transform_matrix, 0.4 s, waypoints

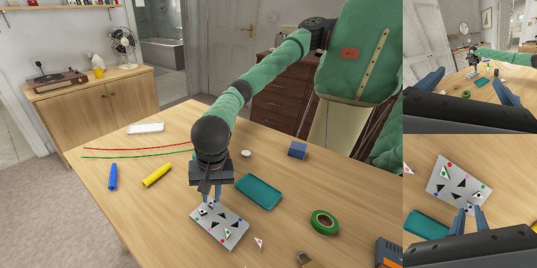R 1024 -167 53, 0 0 -100, 67 -74 0, 22. L 639 201 318, 76 -65 -7, -62 -69 -37, 110. Camera 1304 54 498, -63 -55 -55, -65 76 -3
right matrix: 0.740 0.673 -0.002 1.024 0.673 -0.740 -0.003 -0.167 -0.004 0.001 -1.000 0.053; gripper: 0.022
left matrix: -0.189 -0.621 0.760 0.639 -0.328 -0.690 -0.645 0.201 0.926 -0.371 -0.073 0.318; gripper: 0.110

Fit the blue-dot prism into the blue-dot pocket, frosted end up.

right matrix: 0.744 0.669 -0.003 1.025 0.669 -0.744 0.004 -0.169 0.000 -0.005 -1.000 0.027
left matrix: -0.190 -0.621 0.761 0.639 -0.327 -0.690 -0.645 0.201 0.926 -0.372 -0.072 0.318
